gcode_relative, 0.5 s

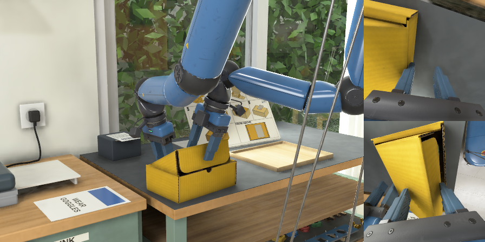R 452 1 976, 26 17 -95, -96 0 -26, 61. L 584 23 923, 0 -26 -97, 100 0 0, 40. Base. Camera -390 766 1283, 76 -63 -19, -64 -77 -1

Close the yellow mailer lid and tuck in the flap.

T1 G91 G1 X-1.8 Y0.2 Z-9.3 A-0.1 B-0.9 C0.4 S60.0
T2 G91 G1 X-0.1 Y-0.4 Z-0.6
